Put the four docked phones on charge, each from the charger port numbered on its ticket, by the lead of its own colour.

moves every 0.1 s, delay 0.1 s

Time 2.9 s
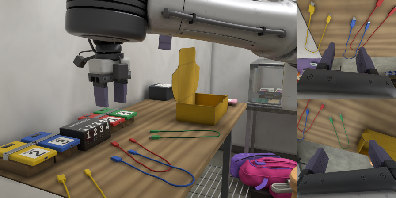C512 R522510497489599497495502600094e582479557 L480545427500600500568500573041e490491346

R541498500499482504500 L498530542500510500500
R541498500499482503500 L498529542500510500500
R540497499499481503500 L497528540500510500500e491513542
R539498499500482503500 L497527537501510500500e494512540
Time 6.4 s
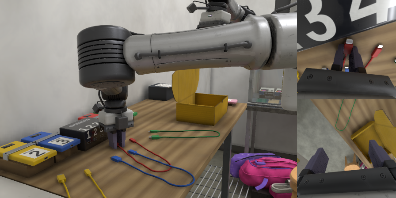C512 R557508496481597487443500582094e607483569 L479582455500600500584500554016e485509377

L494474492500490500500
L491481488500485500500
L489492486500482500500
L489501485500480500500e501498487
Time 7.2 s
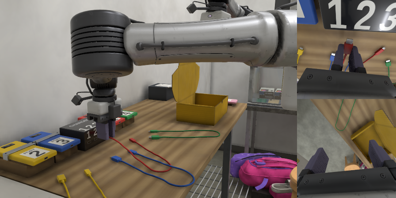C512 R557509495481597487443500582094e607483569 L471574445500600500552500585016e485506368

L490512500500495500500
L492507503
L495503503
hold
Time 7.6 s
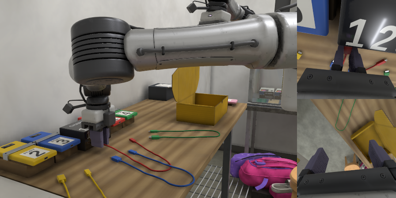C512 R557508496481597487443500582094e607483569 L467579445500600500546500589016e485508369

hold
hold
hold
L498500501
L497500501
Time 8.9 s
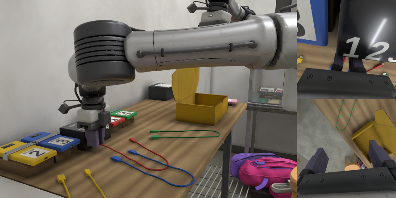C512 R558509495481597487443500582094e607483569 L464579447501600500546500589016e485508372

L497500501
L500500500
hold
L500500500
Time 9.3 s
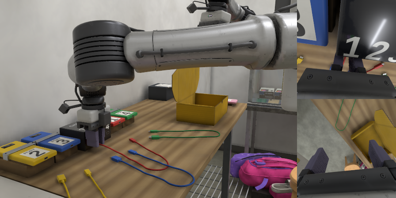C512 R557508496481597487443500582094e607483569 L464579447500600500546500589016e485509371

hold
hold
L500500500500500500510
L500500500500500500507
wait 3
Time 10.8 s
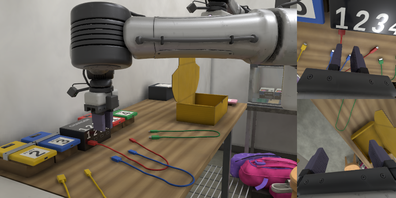C512 R557508495481597487443500582094e607482569 L473566450500600500557500582023e484501371

L529501527500517500500e499500524
L528501525500517500500
L527501524500517500500
L523502521500515500500
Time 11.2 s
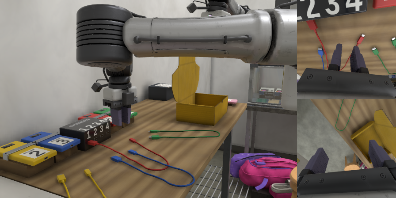C512 R557508495481597487443500582094e607483569 L485566461499600500576500565023e484502381

L517501515500511500500
L510500508500506500500
L504500504
hold
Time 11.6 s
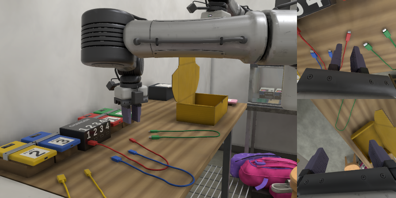C512 R557508495481597487443500582094e607483569 L490567465499600500582501557023e485502386

hold
hold
hold
L502511498500501500500
L504522496
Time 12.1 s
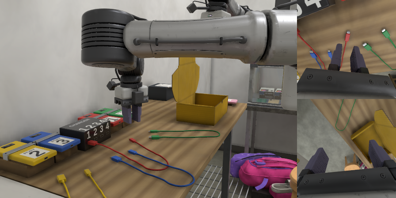C512 R557508495481597487443500582094e607483569 L490567465499600500582500557023e485503386

L505532495500502500500e500513499
L504534496
L503527497
L501517499
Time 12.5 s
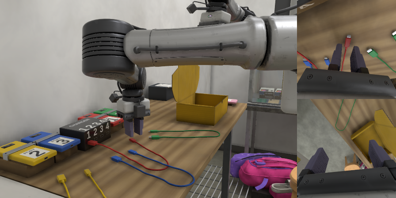C512 R557508495481597487443500582094e607483569 L492580463499600500583500555023e485509386

L499510500
L499504500
L500501500
hold
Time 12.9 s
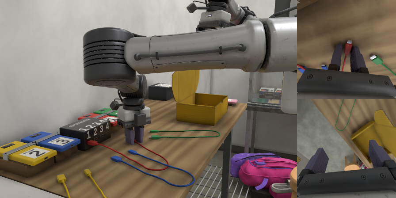C512 R557508495481597487443500582094e607483569 L492584463499600500583500555023e485511386

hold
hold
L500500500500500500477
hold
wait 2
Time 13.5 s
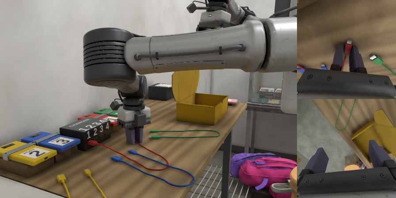C512 R557508495481597487443500582094e607483569 L492584463499600500583500555012e485511386

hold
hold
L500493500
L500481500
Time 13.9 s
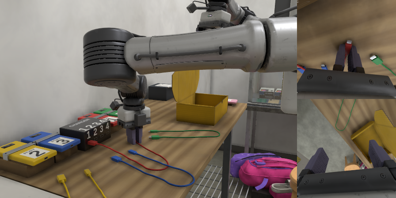C512 R557508496481597487443500582094e607484569 L492583463499600500583500555011e485511386

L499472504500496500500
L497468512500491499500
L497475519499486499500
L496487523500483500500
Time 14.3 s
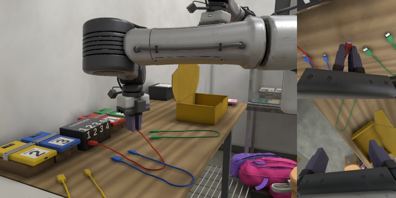C512 R557508495481597487443500582094e607483569 L491571468500600500576500565012e485505389

L496498524500481500500e503497523
L495501524500480500500e504499524
L495503523500482500500
L494508521500484501500
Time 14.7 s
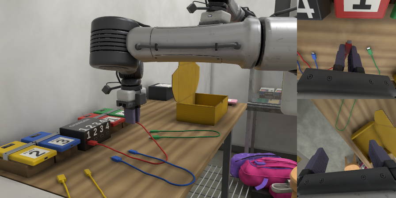C512 R557508495481597487443500582094e607484569 L489571478500600500555500583011e487505399

L493511517500489501500
L491510510
L492506505501499500500
L495502502
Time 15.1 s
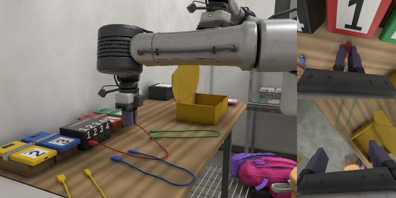C512 R557508496481597487443500582094e607484569 L486575483500600500546500589011e489509404

L498501501
hold
hold
hold
L498500500
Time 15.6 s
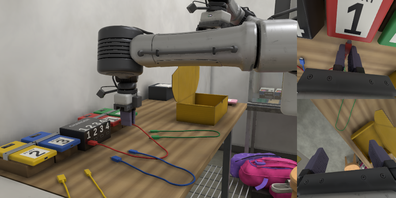C512 R557508495481597487443500582094e607484569 L486575483500600500546500589011e489509404

L497500501
L496500502
L495500503
L494500503
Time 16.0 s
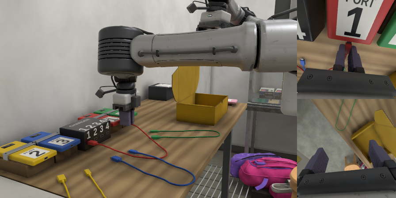C512 R557508495481597487443500582094e607484569 L485575484500600500547500589011e489509405

L492500504
L490500505
L489500505
hold
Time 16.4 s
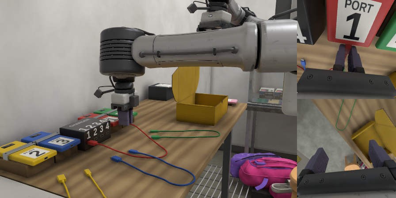C512 R558509495481597487443500582094e607484569 L484575485501600500546500589011e490509406

L491500504
L495500502
L499500500
L500500500
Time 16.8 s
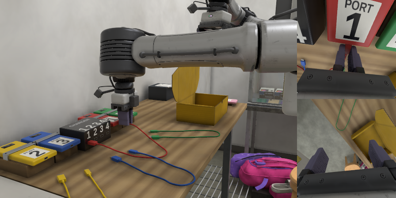C512 R558509495481597487443500582094e607484569 L484575485500600500546500589011e489510405

L500500500
hold
hold
L500500500500500500515
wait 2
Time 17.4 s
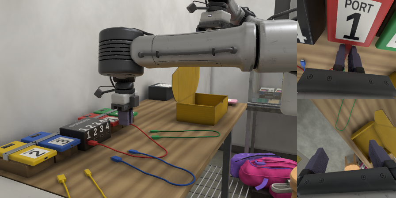C512 R557508496481597487443500582094e607484569 L484575485500600500546500589011e489510405

hold
hold
hold
L500498499
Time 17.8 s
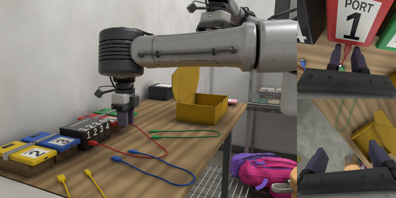C512 R557508495481597487443500582094e607484569 L484575484500600500546500589026e489510405

L503490498
L506482494
L506479481500501500500
Re500500500 L505481467500502500500e492483467
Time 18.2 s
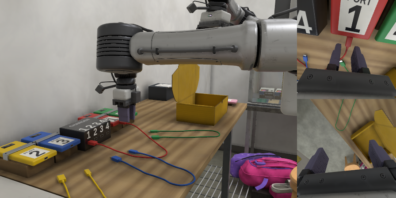C512 R557508496481597487443500582094e607484569 L486569481500600500547500588026e488506400

L502488455500502500500e492485458
L499495450500502500500
L498499448499502499500
L498499449499503499500
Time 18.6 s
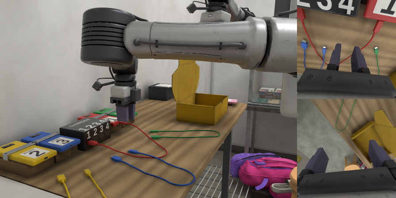C512 R557508495481597487443500582094e607484569 L485565461499600500550500587026e485502381

L497500449500503500500
L497500448500502500500e505496449
L498500449499502500500
L498499453499503500500
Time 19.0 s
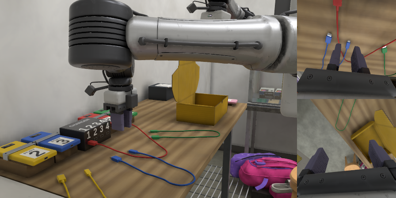C512 R557509495481597487443500582094e607485569 L484565439499600500553500585026e486501359

L498499464
R500500500 L499500476500501499500
L499500488
L500500496
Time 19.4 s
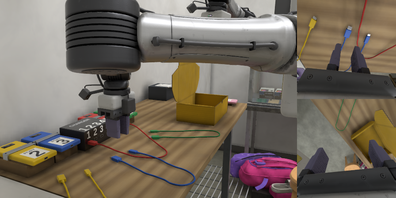C512 R557508495481597487443500582094e607484569 L483565427500600500555500584026e489501347

L500500500
hold
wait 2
Re500496501 L500510501500505500500e499500503
L501521501500510500500
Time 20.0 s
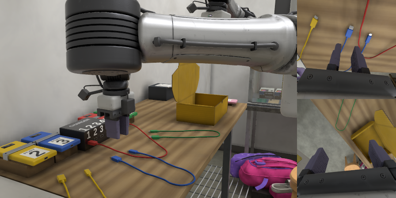C512 R557508495481597487443500582094e607484569 L483565427500600500555500583026e489501348

L501533502500511500500
L501540502500510500500
L501533501
L500522500
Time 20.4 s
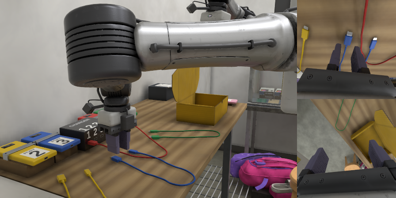C512 R557509495481597487443500582094e607483569 L483580428500600500567500574026e488508351

L499511500
hold
L500501500
hold
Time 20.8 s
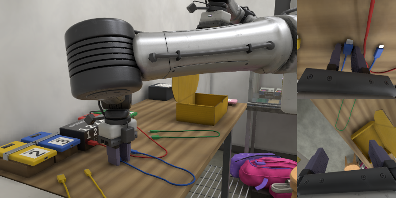C512 R557508495481597487443500582094e607483569 L483584428500600500567500574026e488510351

L500500500500501500500
hold
hold
L500500500500500500474
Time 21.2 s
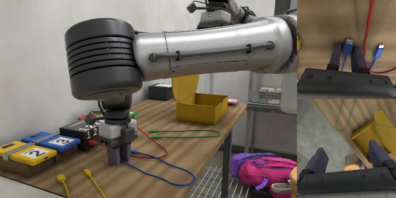C512 R557508495481597487443500582094e607483569 L483584428500600500568500573026e488510351

hold
hold
hold
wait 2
L500498500
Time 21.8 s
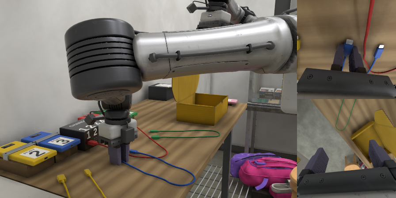C512 R557508495481597487443500582094e607483569 L483584428500600500568500573016e488510351

L500490500
L500480502500499500500e500488498
L497472510500497500500e497483507
L495471522500495500500
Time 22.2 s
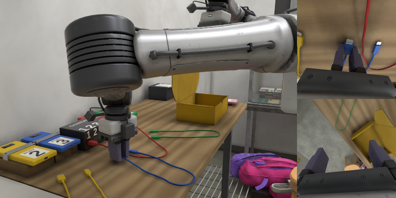C512 R557508495481597487443500582094e607483569 L483578428500600500567500574016e488505352

L493482534500492500500
L491493544500489500500
L490503548500488500500
L489507547500488500500
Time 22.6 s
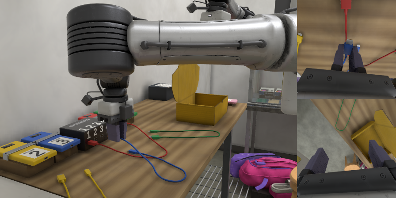C512 R557508495481597487443500582094e607484569 L480572444500600500557500582016e485505368

L490514537500491500500
L491519526500494501500
L491516514
L491508506e501502508
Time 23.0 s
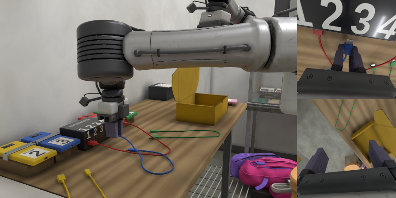C512 R557508495481597487443500582094e607484569 L476578458500600499546501589016e485509381

L493502502
L496501502
hold
hold
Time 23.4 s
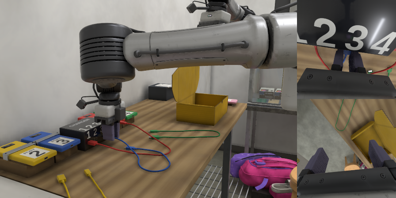C512 R557509495481597487443500582094e607483569 L474579460500600500547501589016e485509382

hold
hold
hold
hold
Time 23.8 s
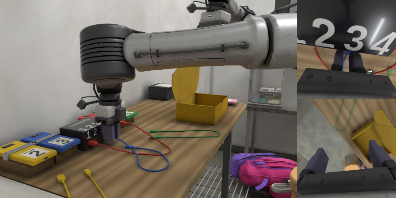C512 R557508495481597487443500582094e607483569 L474579460499600500547501588016e485509382

hold
hold
hold
hold
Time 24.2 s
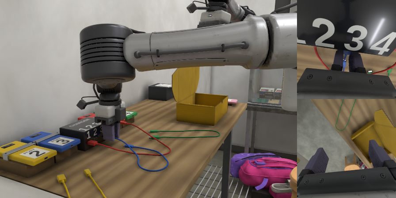C512 R557508495481597487443500582094e607483569 L474579460500600500547501588016e485509382

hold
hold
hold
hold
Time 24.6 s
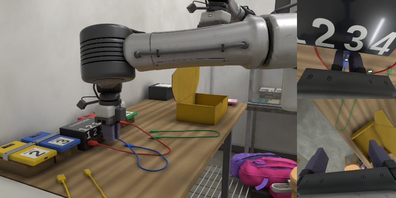C512 R557508495481597487443500582094e607483569 L474579460500600500547501588016e485509382

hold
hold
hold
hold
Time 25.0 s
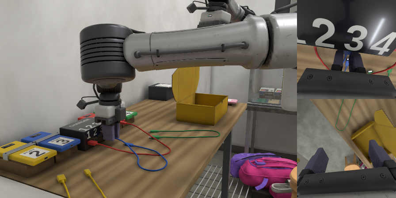C512 R557508495481597487443500582094e607483569 L474579460500600500547501588016e485509382

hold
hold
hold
L498500500
